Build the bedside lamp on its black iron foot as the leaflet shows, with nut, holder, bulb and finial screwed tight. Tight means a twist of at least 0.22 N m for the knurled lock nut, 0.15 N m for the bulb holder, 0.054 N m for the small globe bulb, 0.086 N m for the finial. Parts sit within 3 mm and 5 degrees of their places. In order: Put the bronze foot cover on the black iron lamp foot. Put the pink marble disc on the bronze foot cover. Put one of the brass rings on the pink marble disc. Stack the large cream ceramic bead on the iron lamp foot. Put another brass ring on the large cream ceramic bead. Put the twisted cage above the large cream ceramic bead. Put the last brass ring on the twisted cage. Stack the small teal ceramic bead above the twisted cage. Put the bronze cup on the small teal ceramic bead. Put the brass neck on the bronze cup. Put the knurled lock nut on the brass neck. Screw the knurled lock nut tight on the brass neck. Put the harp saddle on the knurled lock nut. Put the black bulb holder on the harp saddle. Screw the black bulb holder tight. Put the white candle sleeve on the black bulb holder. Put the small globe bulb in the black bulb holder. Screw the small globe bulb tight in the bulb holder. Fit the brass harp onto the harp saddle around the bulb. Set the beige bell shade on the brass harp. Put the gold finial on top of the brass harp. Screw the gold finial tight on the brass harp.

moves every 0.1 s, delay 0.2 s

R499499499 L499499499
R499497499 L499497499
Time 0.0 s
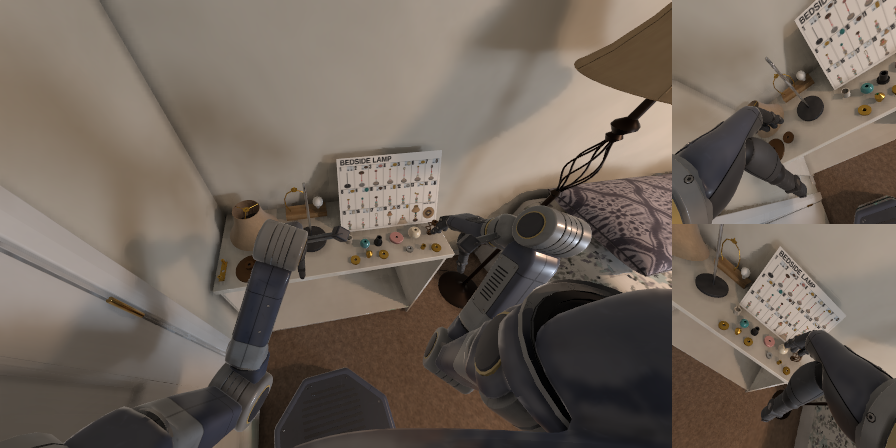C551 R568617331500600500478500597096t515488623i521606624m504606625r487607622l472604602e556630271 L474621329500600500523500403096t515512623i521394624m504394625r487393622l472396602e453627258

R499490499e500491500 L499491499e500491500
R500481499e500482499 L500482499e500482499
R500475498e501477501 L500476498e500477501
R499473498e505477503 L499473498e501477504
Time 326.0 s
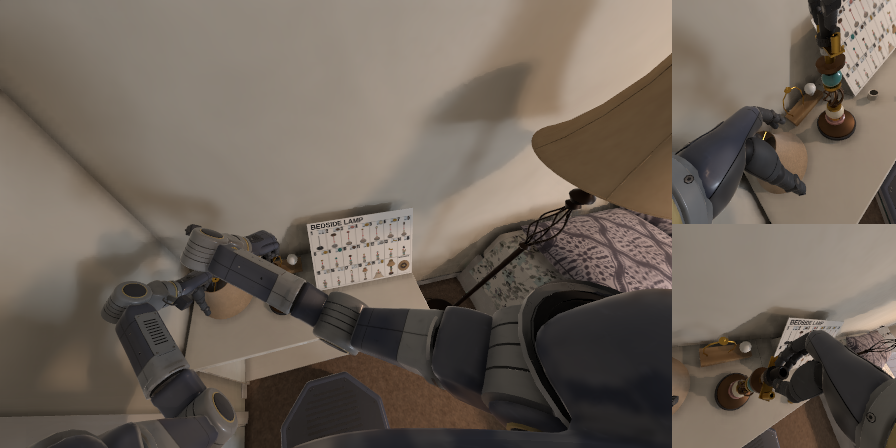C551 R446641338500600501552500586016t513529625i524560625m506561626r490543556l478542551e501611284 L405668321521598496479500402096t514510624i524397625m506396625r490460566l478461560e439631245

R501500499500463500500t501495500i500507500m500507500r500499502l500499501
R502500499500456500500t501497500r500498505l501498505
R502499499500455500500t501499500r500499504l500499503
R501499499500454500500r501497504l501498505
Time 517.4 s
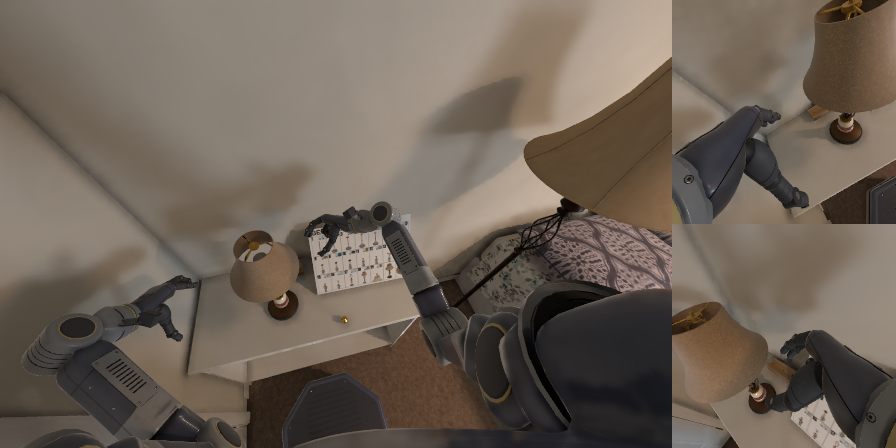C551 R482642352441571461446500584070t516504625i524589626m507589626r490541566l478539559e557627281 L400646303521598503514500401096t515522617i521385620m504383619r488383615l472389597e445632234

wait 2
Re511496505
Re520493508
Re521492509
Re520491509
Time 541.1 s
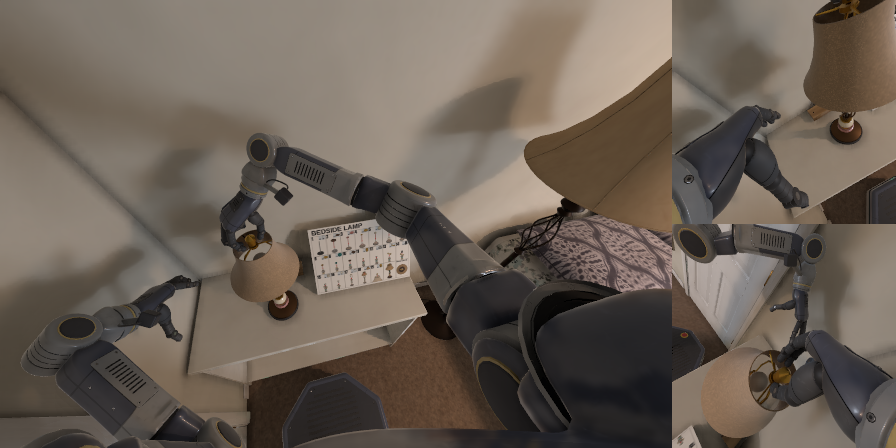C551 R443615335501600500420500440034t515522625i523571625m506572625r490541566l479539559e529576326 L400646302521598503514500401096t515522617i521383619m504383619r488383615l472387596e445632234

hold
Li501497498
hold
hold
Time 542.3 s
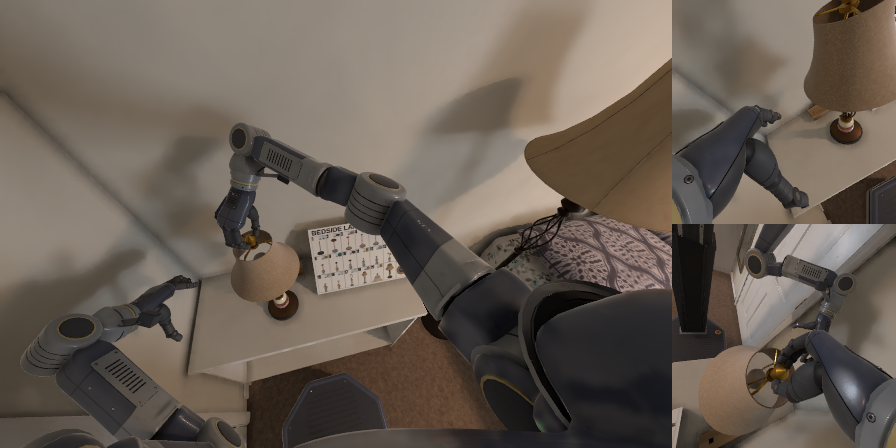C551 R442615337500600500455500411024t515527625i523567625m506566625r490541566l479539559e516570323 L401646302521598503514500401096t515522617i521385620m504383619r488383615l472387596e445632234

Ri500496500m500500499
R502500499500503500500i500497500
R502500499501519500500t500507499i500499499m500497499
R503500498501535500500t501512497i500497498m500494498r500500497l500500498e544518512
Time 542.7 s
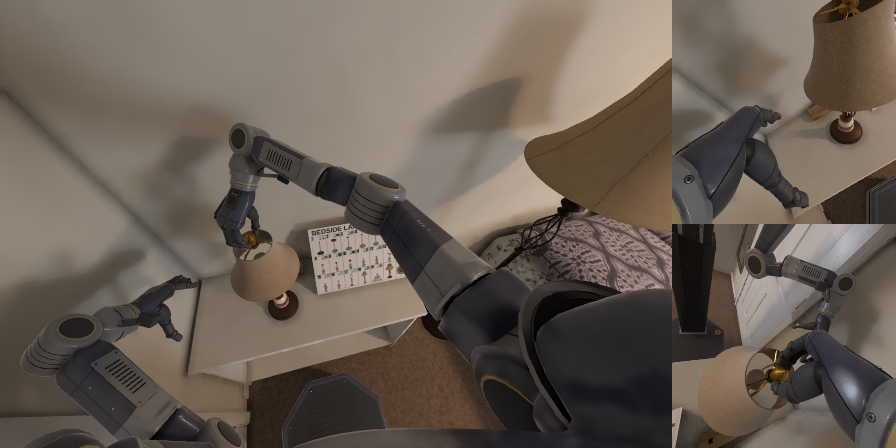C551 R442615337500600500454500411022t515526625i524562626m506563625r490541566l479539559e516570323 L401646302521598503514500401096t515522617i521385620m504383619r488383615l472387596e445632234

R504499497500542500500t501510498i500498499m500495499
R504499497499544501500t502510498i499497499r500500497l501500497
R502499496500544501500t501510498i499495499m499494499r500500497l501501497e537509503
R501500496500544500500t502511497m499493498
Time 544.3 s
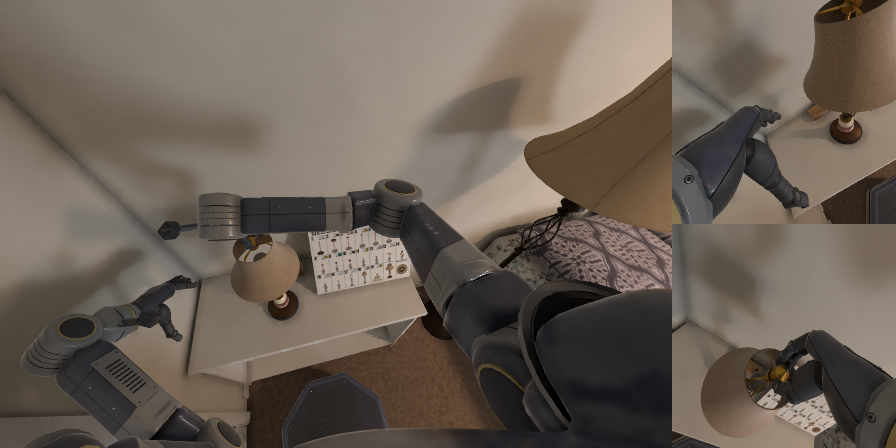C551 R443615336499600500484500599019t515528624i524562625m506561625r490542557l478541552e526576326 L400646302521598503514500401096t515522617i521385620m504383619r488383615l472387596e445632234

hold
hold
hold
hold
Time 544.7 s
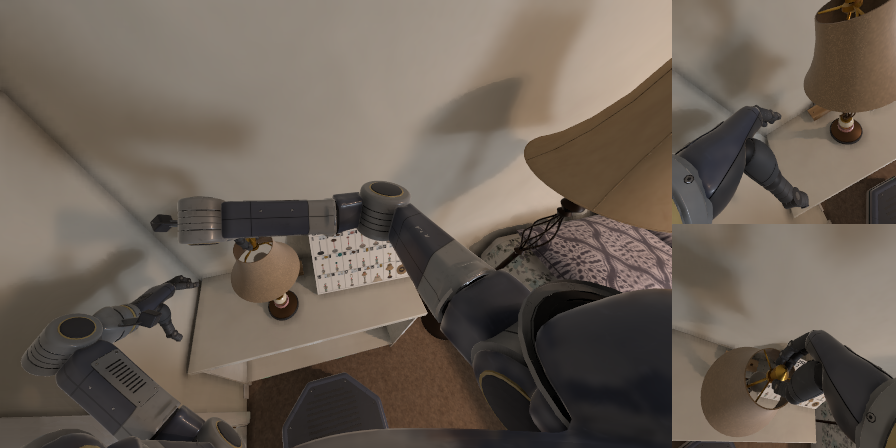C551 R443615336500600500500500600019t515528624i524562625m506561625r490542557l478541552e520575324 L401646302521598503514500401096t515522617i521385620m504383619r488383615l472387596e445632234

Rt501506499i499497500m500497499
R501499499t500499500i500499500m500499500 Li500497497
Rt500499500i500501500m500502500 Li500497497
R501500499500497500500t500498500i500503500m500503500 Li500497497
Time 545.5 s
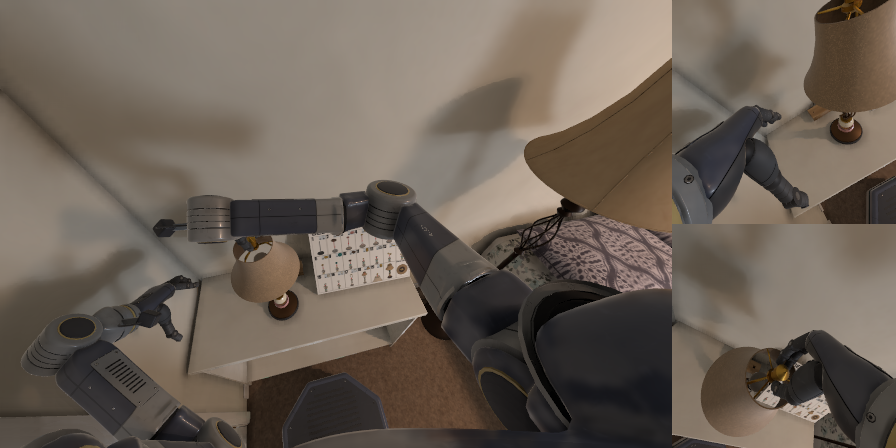C551 R443615336501600500479500598026t515524625i524566625m506565626r490542557l478541552e523576325 L401647302521598503514500401096t515522617i521385620m504383619r488383615l472387596e445632234

R501499499499452500500m500501500r500498506l501498504 Li500496497
R500499498499453500500r500499505l501499504 Li500496497
R500499499500455501500r500499505l501499504e521501501 Li500496497
R500499499500457501500 Li500496497
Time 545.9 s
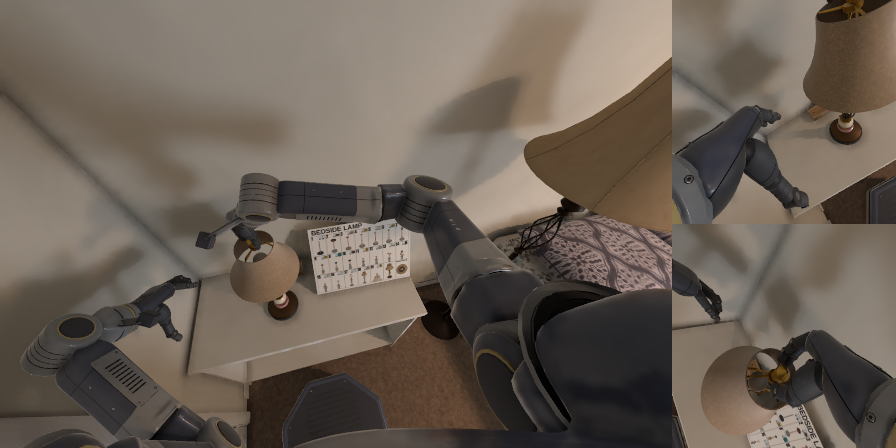C551 R443615335501600500419501559035t515522625i524571625m506572626r490540562l478539556e539576328 L400646302521598503514500401096t515522617i521385620m504383619r488383615l472387596e444632234

R501499499499457501500e500500500 Li501496497
R501499499499457501500 Li501496497
R501499499500456501500 Li501497497
R501500498500453500500 Li500497497
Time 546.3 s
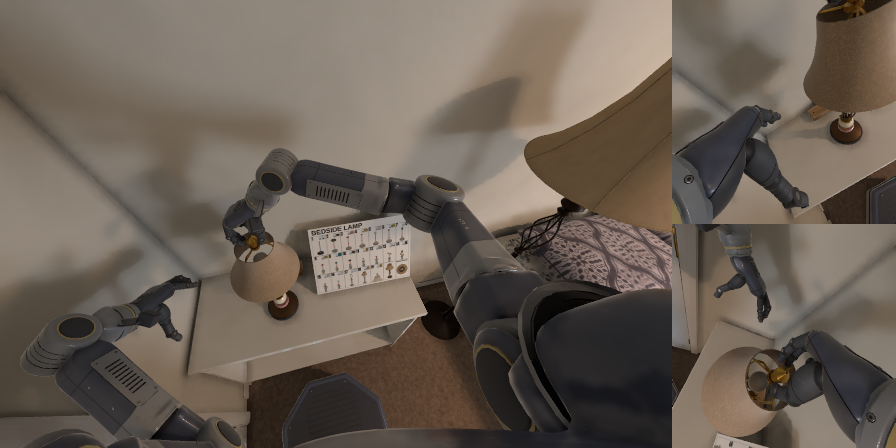C551 R443615335501600500400501505034t515522625i524571625m506572626r490540566l479539559e545576329 L400646302521598503514500401096t515522617i521385620m504383619r488383615l472387596e445632234

R501500499500452500500 Li500497497
R501499499500452500500 Li500496497
R501498498500463501500 Li500496497
R501498497500482501500e479489497 Li500496497
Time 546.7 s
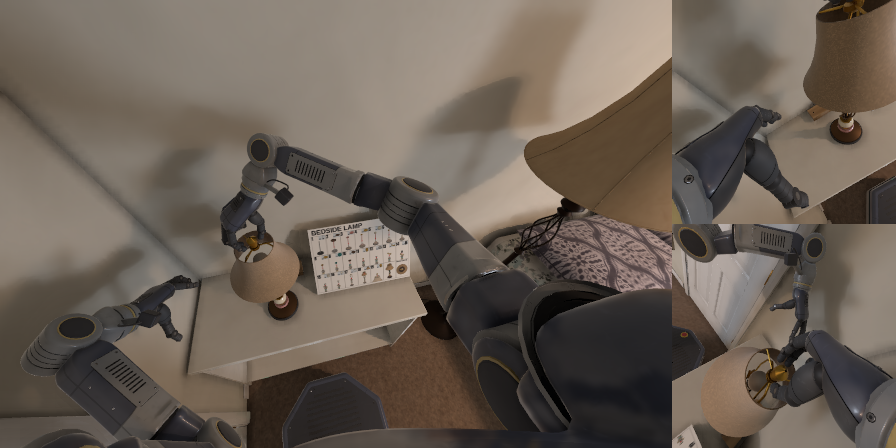C551 R443615335500600500426500433034t515522625i524571625m506572626r490540566l479539559e532576327 L400646302521598503514500401096t515522617i521386620m504383619r488383615l472387596e445632234

Li500496497
hold
hold
R501500500
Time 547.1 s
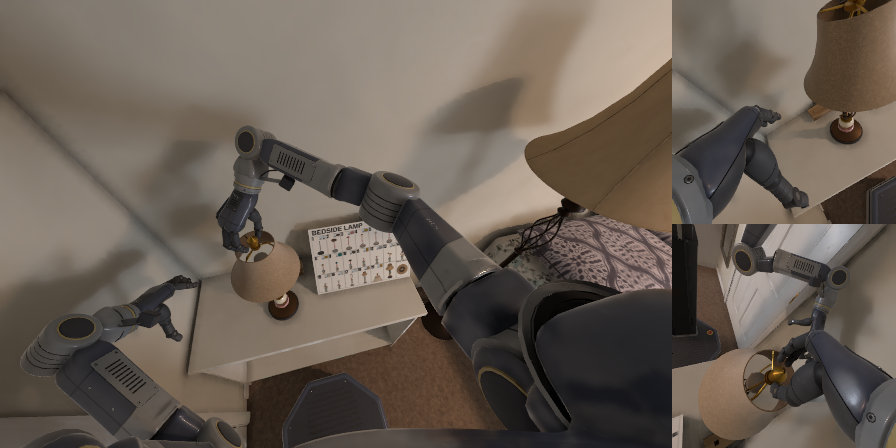C551 R443615335500600500445500416034t515522625i524571625m506572626r490540566l479539559e523571326 L401646302521598503514500401096t515522617i521385620m504383619r488383615l472387596e445632234

Rt500505500i500496500m500495500
R502500500t500506500i500495500
R504499500i500495500m500494500
R504499499t500500499i500495500m500494500
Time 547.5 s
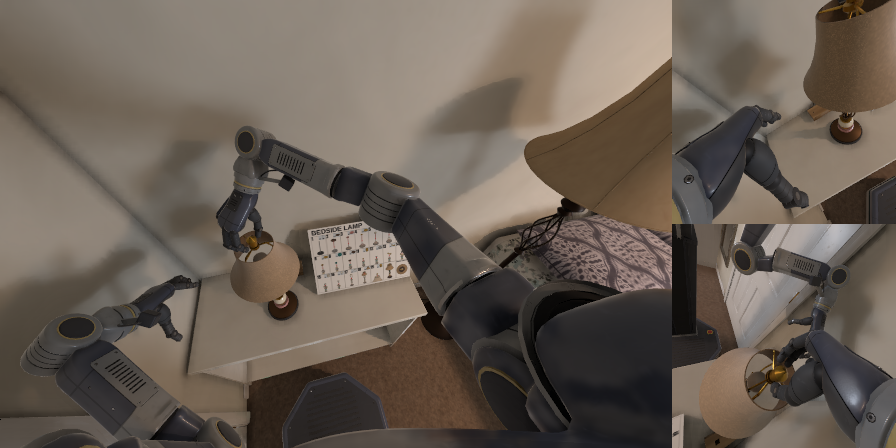C551 R443615335500600500445500417030t515524625i524569625m506569626r490540566l479539559e522571325 L400646302521598503514500401096t515522617i521385620m504383619r488383615l472387596e445632234

Rt500499500i500495500m500494500
Ri500495500m500494500
Ri500500499m500494500
Ri500501500m500497500
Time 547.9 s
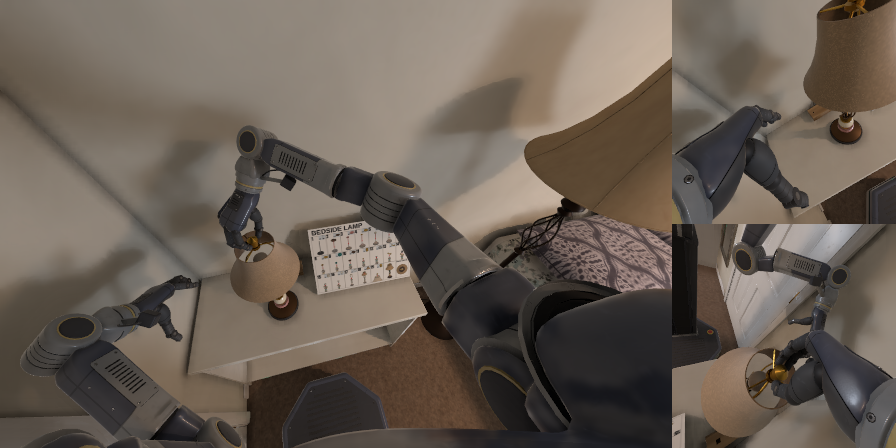C551 R444615335500600500445500417023t515526624i524564626m506563626r490540566l479539559e523572326 L400646302521598503514500401096t515522617i521385620m504383619r488383615l472387596e445632234

Rt501506499i499497500m500499499
Rt501511497i499494499m500497497r500501498l500501498
R502500499500503500500t500508498i499495499m500497498r500500497l501500497
R502500499500518500500t500508498m500496498
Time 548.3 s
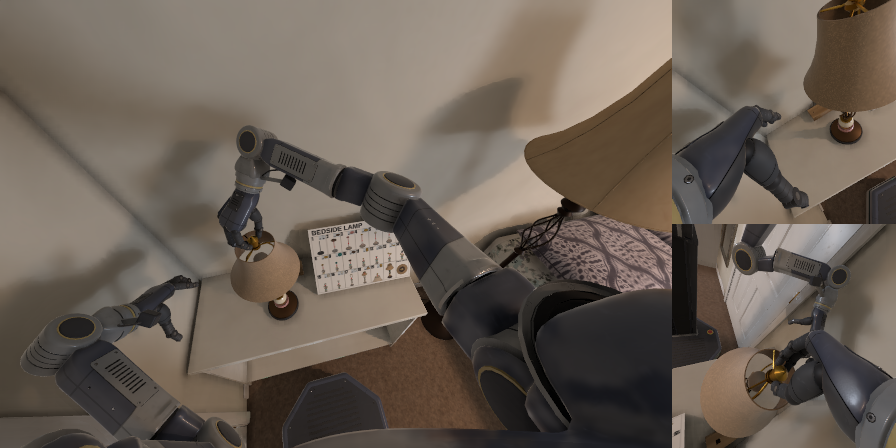C551 R444615335500600500445500417021t515525625i524563626m506560626r490540566l479539559e523572326 L401646302521598503514500401096t515522617i521385620m504383619r488383615l472387596e445632234

R501500499500535500500r500500497l501501498
R501499499500543500500t501508498r500500497l501500498e541512505
R501499499500544500500t502510498i499495498m500495498l500500498
R501500499500544500500t502511498i499494498r500500497l500500498e530500503
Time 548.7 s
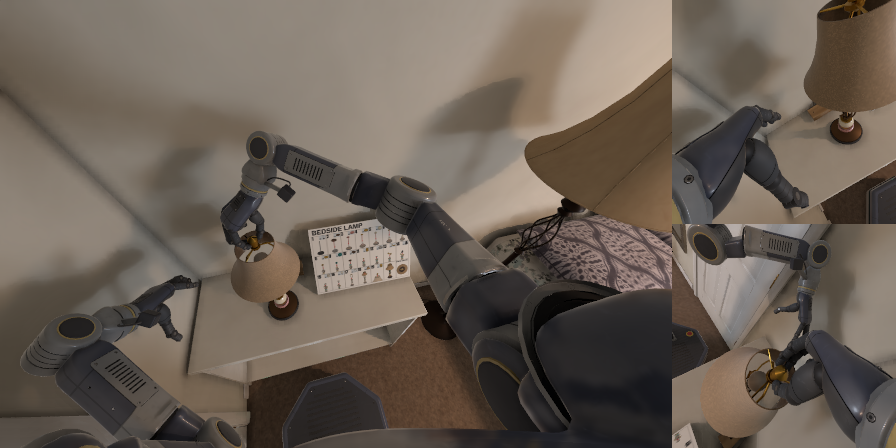C551 R443615335500600500419500441019t514527624i523562626m506560625r490540562l479540556e531575327 L401646302521598503514500401096t515522617i521385620m504383619r488383615l472387596e445632234

R500500499500544500500m500494498l500500498
R500499498500543500500r500501497l500501498
R500499498500542501500l500501498e502504499
R500500499500542501500
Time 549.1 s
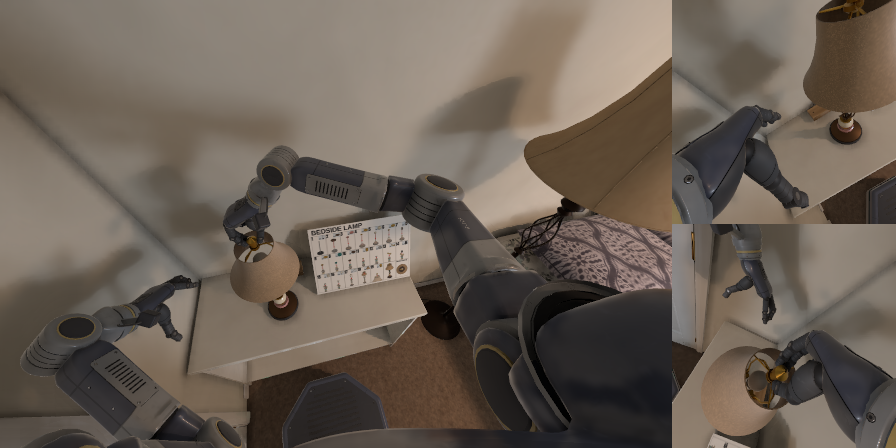C551 R443615336501600500400501504019t514527624i523561625m506560625r490540559l479540553e544575329 L400646302521598503514500401096t515522617i521385620m504383619r488383615l472387596e445632234

R500500499500544500500r500501499l500501499
R501500499500544499500
R500500499500544500500
R500500499500545500500r500501499l500501499e463496495
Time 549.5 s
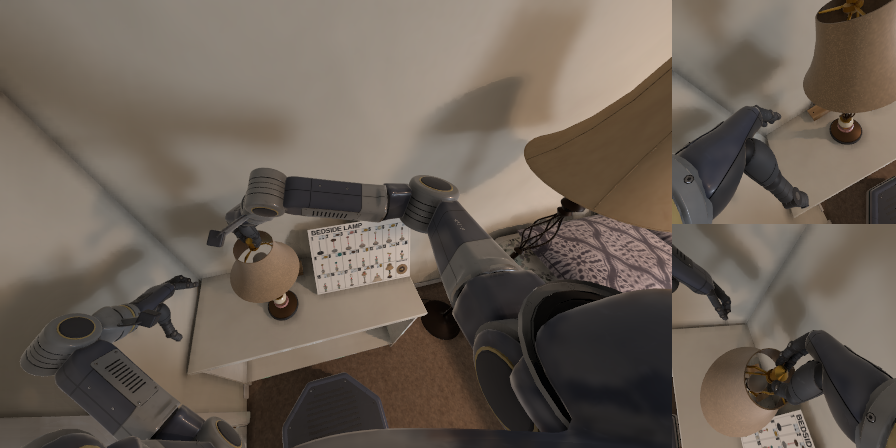C551 R443615336500600500418500557019t515527624i523561625m506560625r490541557l478541552e542576328 L400646302521598503514500401096t515522617i521385620m504383619r488383615l472387596e445632234

R501500499500545499500e459489494
R502500499500544499500
R502500498500542499500e459496487
R502500498500528499500
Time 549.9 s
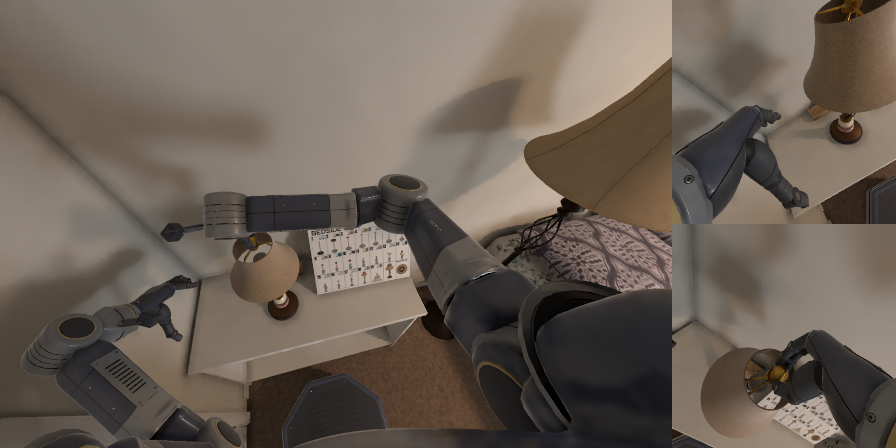C551 R443615336499600500471500596019t515527624i523561625m506560625r490542556l478542551e528574327 L400646302521598503514500401096t515522617i521385620m504383619r488383615l472387596e445632234

R502500498500511499500
hold
hold
hold
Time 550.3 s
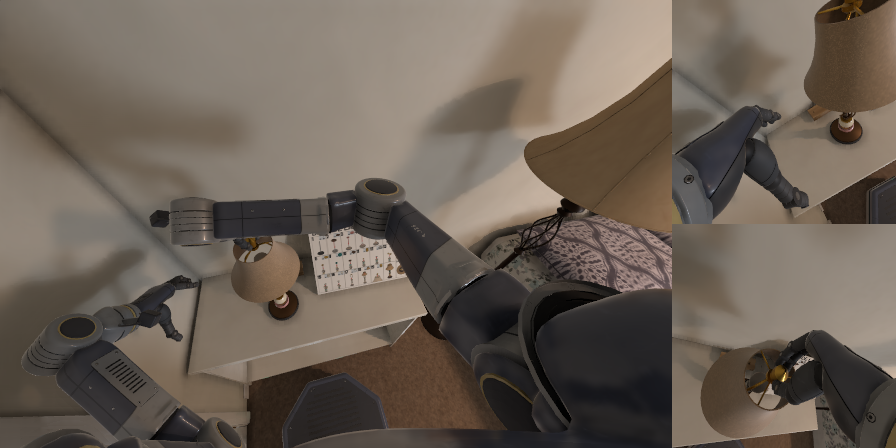C551 R443615336499600500512500599019t515527624i523562625m506560625r490542556l478542551e517573323 L401647303521598503514500401096t515522617i521385620m504383619r488383615l472387596e445632234

hold
Rt501506499i500497499m500497499
Rt500501500i500499500m500499500
Rt500499500i500501500m500501500
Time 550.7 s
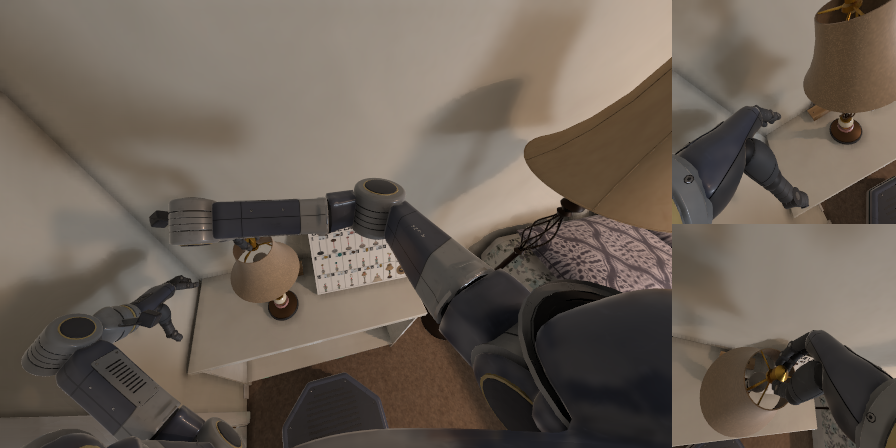C551 R443615336500600500512500599019t515527624i523562625m506560625r490542556l478542551e517573323 L400647302521598503514500401096t515522617i521385620m504383619r488383615l472387596e445632234

R501500499500497500500t500497500i500503500m500503500
R501500499500481500500t500496500i500504500m500504500
R501500499500464500500t500494500i500508500m500511500r500499502l500499501
R502499500500457500500t500497500r500499504l500499503e541500513
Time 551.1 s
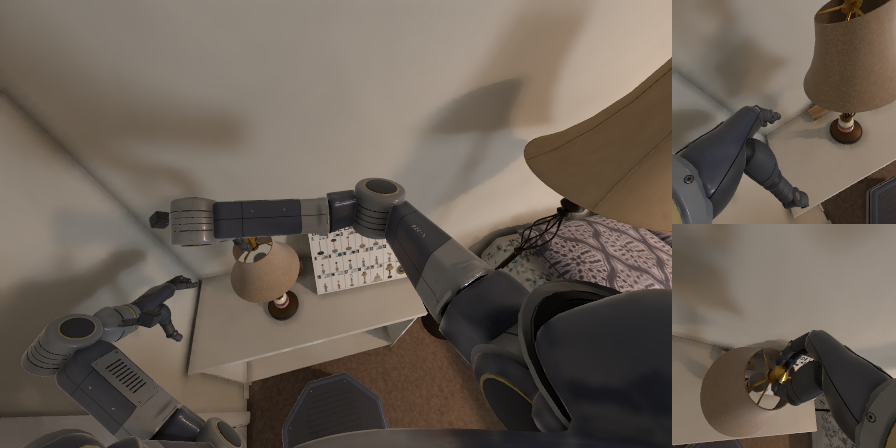C551 R443615336500600500510500600022t514525625i524563625m506561626r490542556l478542551e517573323 L400647302521598503514500401096t515522617i521385620m504383619r488383615l472387596e445632234

R502499499499456500500t501500500m500507499l500499504
R502499499499455500500r500499507l501498506e540501507
R501499499500455501500m500499500r500499505
R501499499500455501500m500499500r500499504l500500503
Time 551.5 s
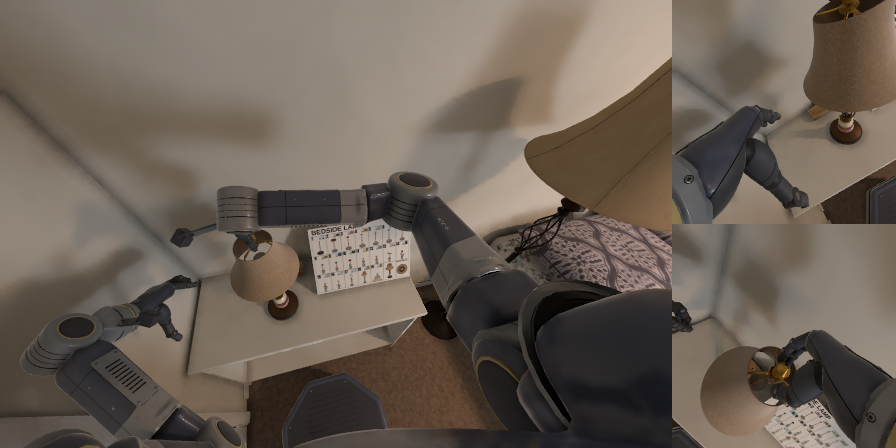C551 R443615335501600500444501583035t515521625i524571625m506572625r490541560l478541554e532573328 L400646302521598503514500401096t515522617i521385620m504383619r488383615l472387596e445632234

R500499498499456501500r500500502l500500502
R500499499499457501500r500500502e510504499
R501499499499457501500l501499502
R501499500499456501500
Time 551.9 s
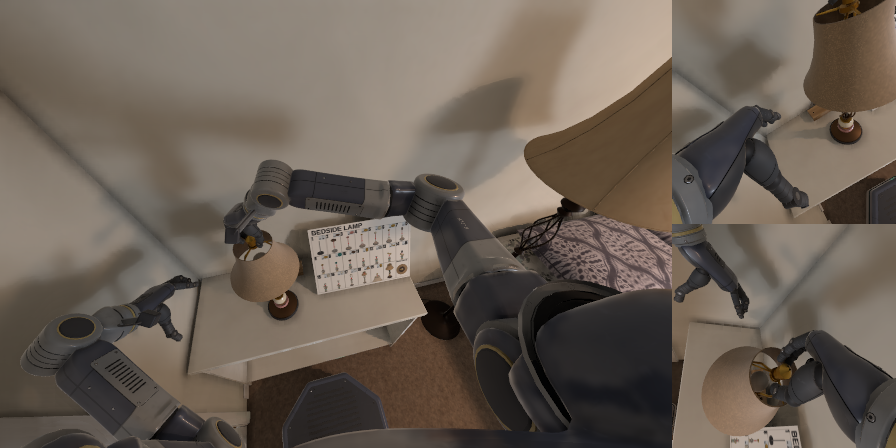C551 R443615335501600500404501529034t515522625i524571625m506571625r490540565l478540558e544575329 L400646302521598503514500401096t515522617i521385620m504383619r488383615l472387596e445632234

R501499499500455500500
R501499498500455500500
R500499498500455501500e463490498
R501500498500455501500
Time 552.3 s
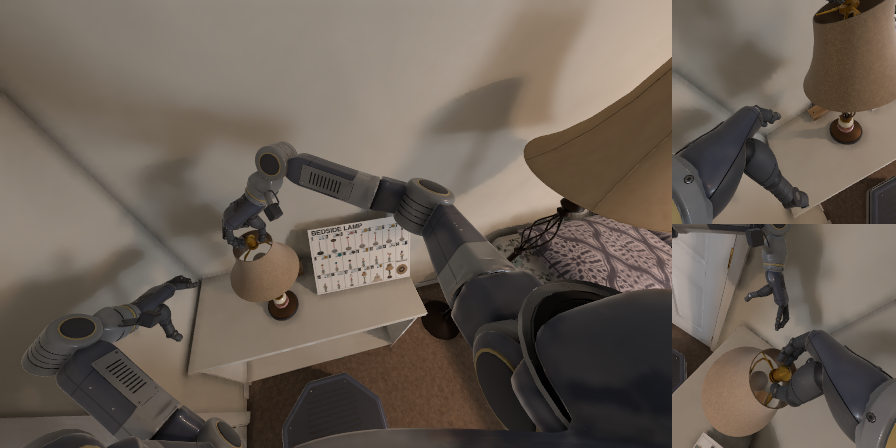C551 R443615335501600500407501464034t515522625i524571625m506571625r490540566l479539560e540577328 L400647302521598503514500401096t515522617i521385620m504383619r488383615l472387596e445632234

R501499499500457500500
R501499498500472500500
R501499498
hold
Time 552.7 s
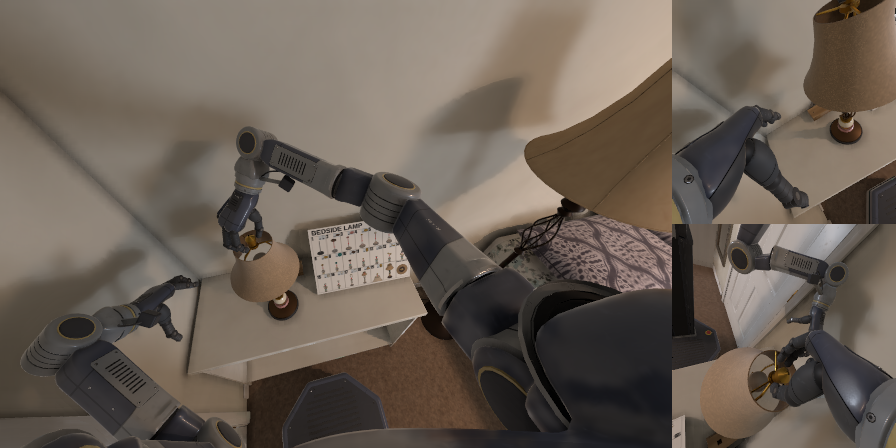C551 R443615335500600499447499415034t515522625i524571625m506571625r490540566l479539560e523572325 L400646302521598503514500401096t515522617i521385620m504383619r488383615l472387596e445632234

hold
hold
hold
R500499502t500506500i500495500m500495500
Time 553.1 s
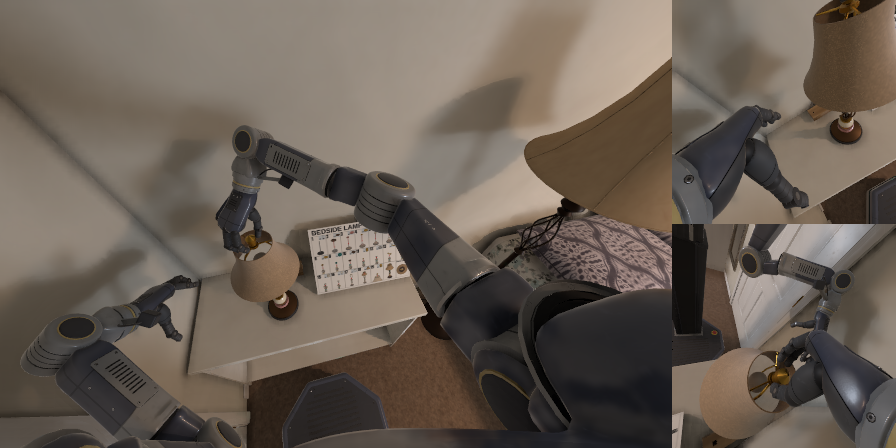C551 R443615335500600500450500414034t515522625i524571625m506571625r490540566l479539560e520571325 L400646302521598503514500401096t515522617i521384620m504383619r488383615l472387596e445632234

R499499504
Ri500495500
Rt500505500i500495500m500495500
R502499499t499500500i500495500
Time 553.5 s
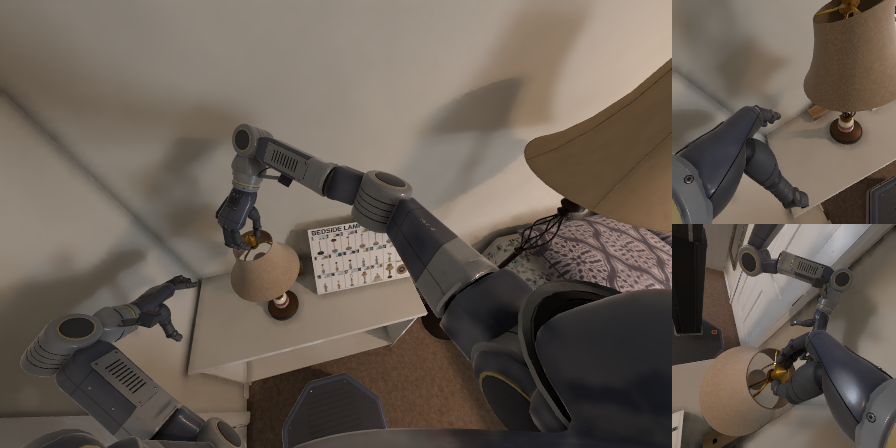C551 R442615337500600500449500414025t515527625i524567625m506567625r490540566l479539560e519570324 L401646302521598503514500401096t515522617i521384620m504383619r488383615l472387596e445632234

Ri500494500m500495500
Rt500503499i500499500m500499500
Rt501509498i499498499m500499499r500500499l500500499
Rt501514496i499497498m500498498r500500497l500500497
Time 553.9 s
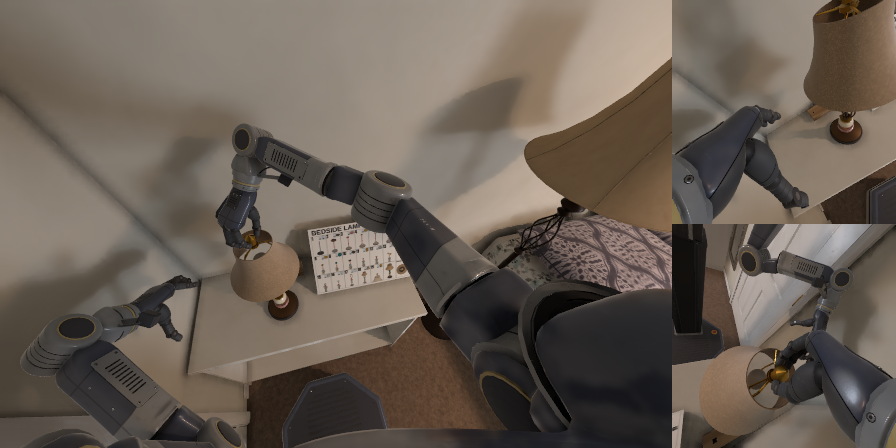C551 R442615337500600500450500414021t515526625i524562626m506563625r490540566l479539560e518570324 L400646302521598503514500401096t515522617i521384620m504383619r488383615l472387596e445632234

R502500499500503500500t501514497i499495498m500495498l501500497 Li500497498
R502500498501518500500t501512497i499494498r500500497
R502500497501535500500r500500497l501501497e542515510
R503500497500542500500
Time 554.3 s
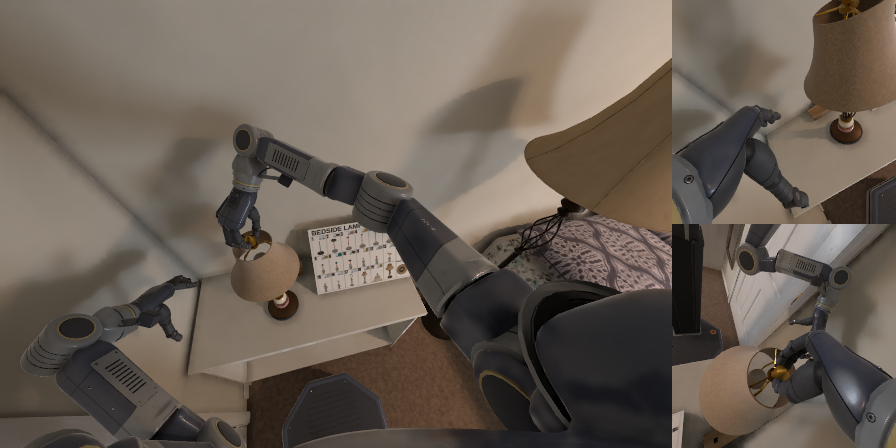C551 R442615337500600500445500417019t515530624i524563625m507564625r490540564l479539557e519570324 L401646302521598503514500401096t515522617i521385620m504383619r488383615l472387596e445632234

R503500497499543501500r500500497e542510505
R502500497500544501500m499494498r500500497l500500498
R501499496500544500500
R501500497500543500500r500501497l500500498
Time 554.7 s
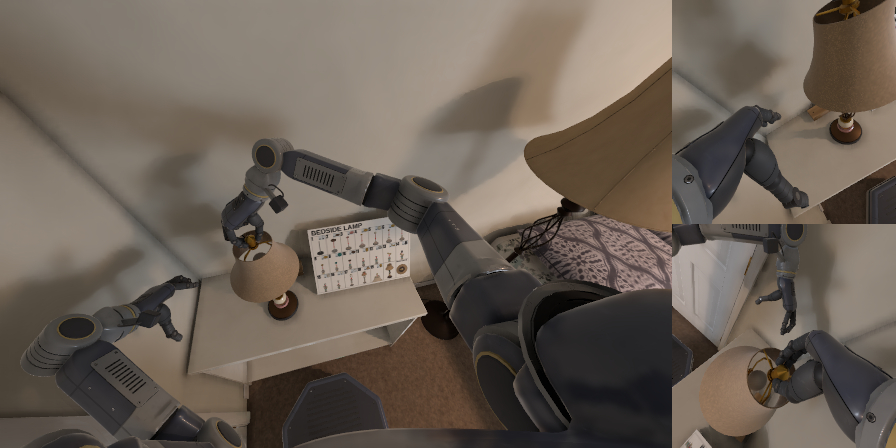C551 R442615336500600500406500465019t515530624i524563625m507564625r491540560l479540555e537576328 L400646302521598503514500401096t515522617i521385620m504383619r488383615l472387596e444632234

R500500498500542501500e507504499
R501500499500543500500
R501500499499544500500t502511497r499501499l500501499
R500500499500544500500
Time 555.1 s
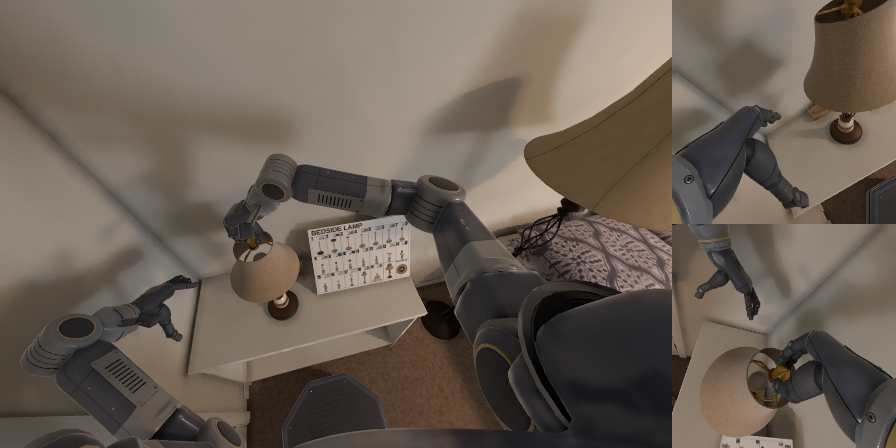C551 R443615336500600501402500521019t515530624i524563625m506564625r491541558l479540552e546576329 L400646302521598503514500401096t515522617i521385620m504383619r488383615l472387596e445632234

R500500499500544500500
R501500499500545499500r500501499l500501499e464496496
R501500499500545499500e460490495
R501499499500544499500e458489492
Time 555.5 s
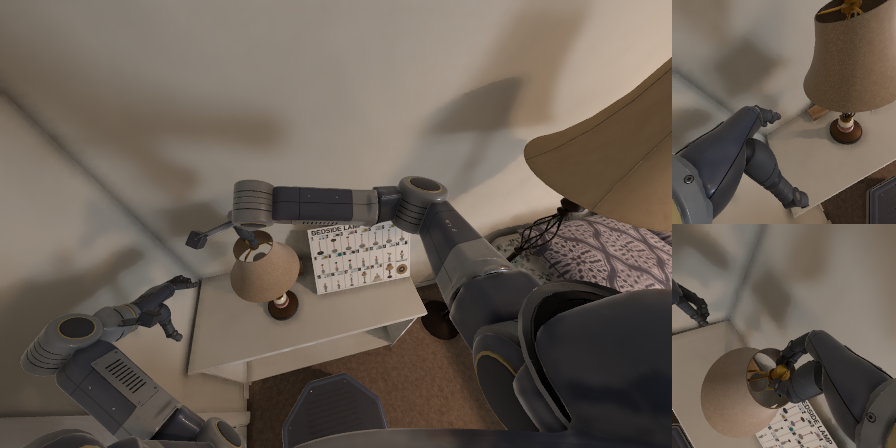C551 R443615336499600500442500582019t515530624i524563625m506564625r490541557l479541552e537576328 L400646302521598503514500401096t515522617i521385620m504383619r488383615l472387596e445632234

R502499499500542499500
R502499499500528499500
R502499498500511499500
hold
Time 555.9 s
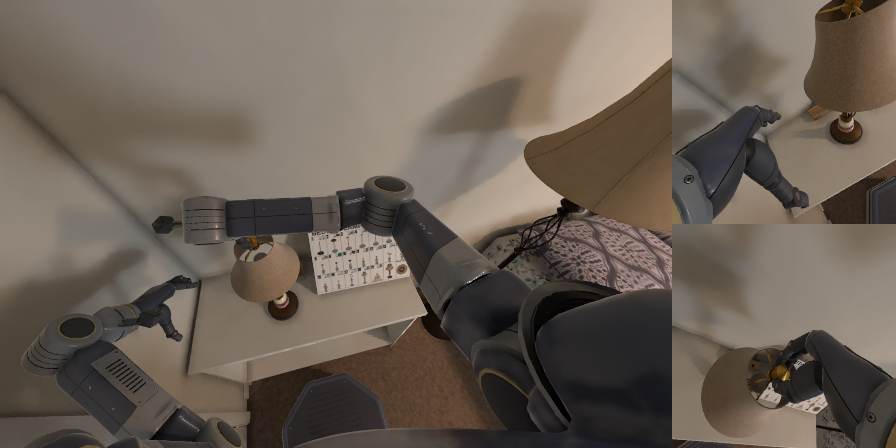C551 R443615336499600500501500600019t515530624i524563625m506564625r490542556l478542551e521573325 L401647302521598503514500401096t515522617i521385620m504383619r488383615l472387596e445632234

hold
hold
hold
hold
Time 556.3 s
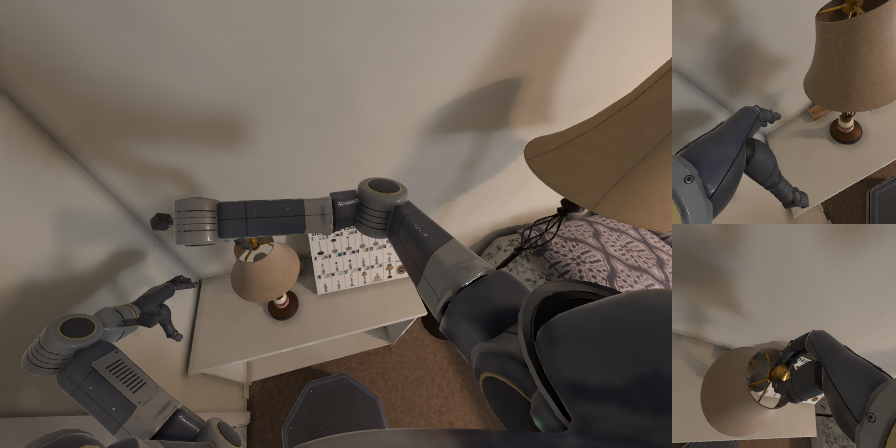C551 R443615336500600500505500600019t515530624i524563625m506564625r490542556l478542551e518573324 L400647302521598503514500401096t515522617i521385620m504383619r488383615l472387596e445632234

Rt501505499i500497499m500497499
Rt500499500i500499500m500499500
Rt500498500i500502500m500502500
R502500499500497500500t500498500i500503500m500503500
R501500499500482500500t500497500i500504500m500504500e517498507
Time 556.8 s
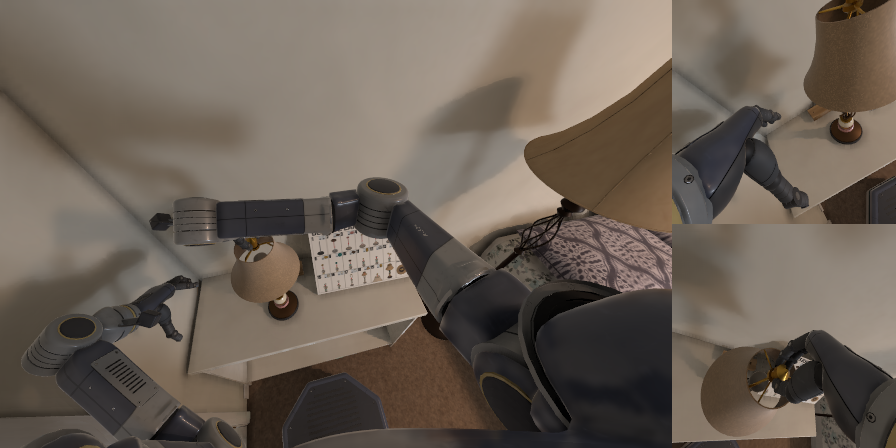C551 R443615336500600500505500600019t515529624i524563625m506564625r490542556l478542551e518573324 L400647302521598503514500401096t515522617i521385620m504383619r488383615l472387596e445632234

R501500499500466500500t500495500i500506500m500506500r500499502l500499501
R502499500500458500500r500497503l501497503
R502499499500456501500r500499506l501498505e541502509
R502499499499457501500r500499504l500499503
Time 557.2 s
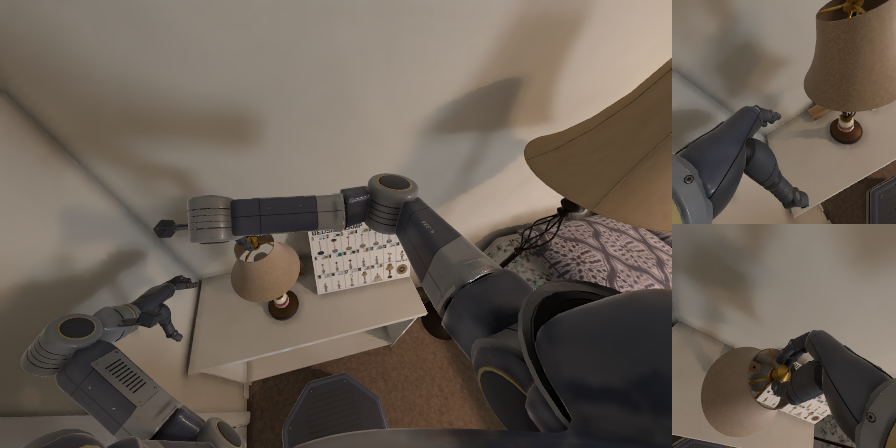C551 R443615336501600500479500598028t515525624i524568625m506569625r490542556l478542551e525573326 L401647302521598503514500401096t515522617i521385620m504383619r488383615l472387596e445632234

R501499498499457500500r500500503l500500502
R500499498500456501500r500500502l500500502e526503501
R500500499500456501500r500500502
R501500499499457501500r500500502
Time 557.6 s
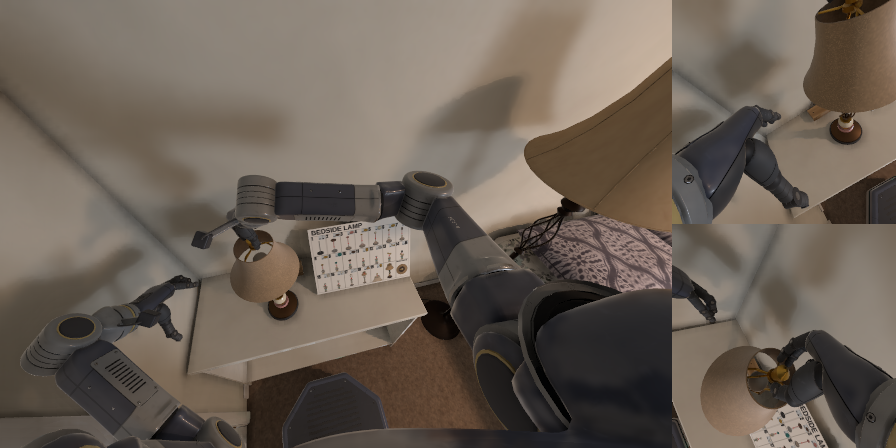C551 R443615336501600500429501570034t515522624i524571625m506572625r490540561l478539555e540574329 L400646302521598503514500401096t515522617i521385620m504383619r488383615l472387596e445632234

R501499499499457501500r500500502l500500502
R501499499500457501500r500500502
R501499498500456500500
R501500498500456500500r500500501l501500501e470495499
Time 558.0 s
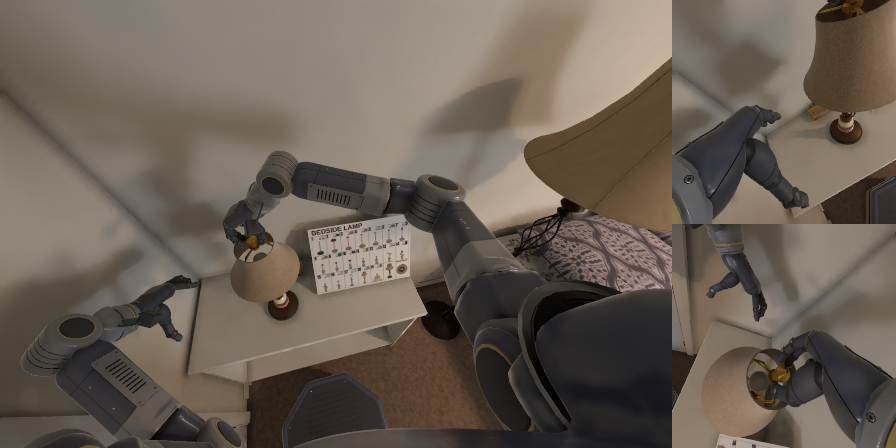C551 R443615336500600500400500503034t515522624i524571625m506572625r490540564l478539557e545576329 L400646302521598503514500401096t515522617i521385620m504383619r488383615l472387596e445632234

R500500499500456500500
R501499499500457500500
R501499498500460501500
R501498498500475501500
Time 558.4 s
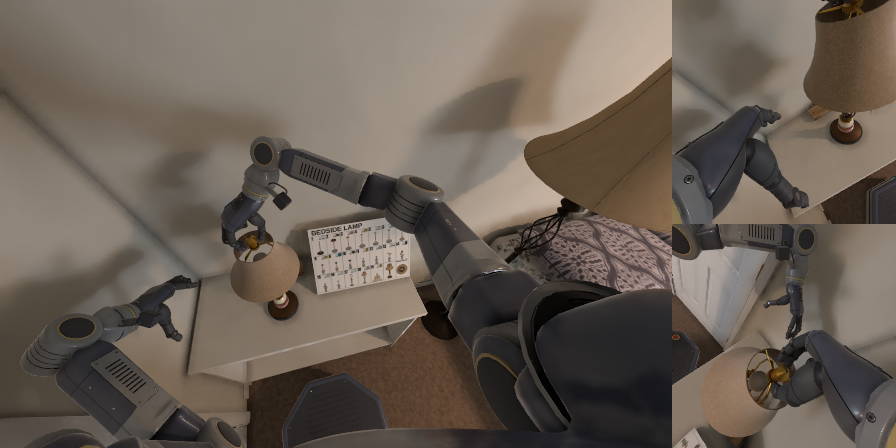C551 R443615335501600500419501441034t515522624i524571625m506572625r490540566l479539559e533575328 L400646302521598503514500401096t515522617i521385620m504383619r488383615l472387596e445632234

R501499498500491500500
hold
hold
hold
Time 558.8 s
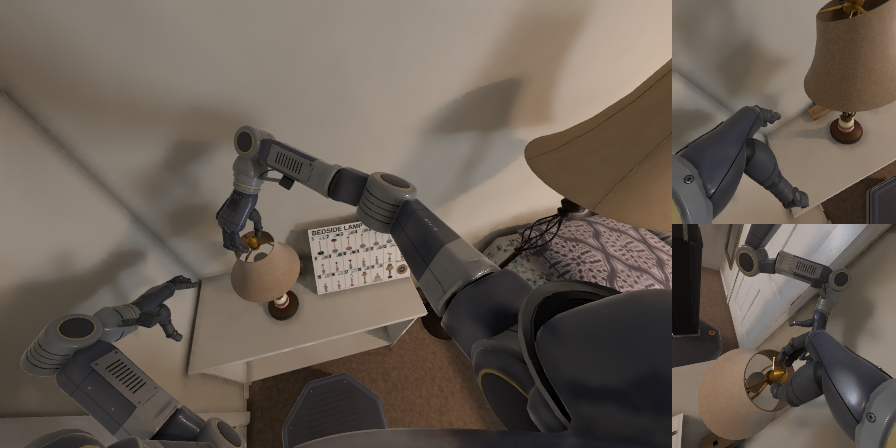C551 R443615335500600499448499415034t515522624i524571625m506572625r490540566l479539559e521571325 L401646302521598503514500401096t515522617i521385620m504383619r488383615l472387596e445632234

hold
R501500499
R502500500
hold
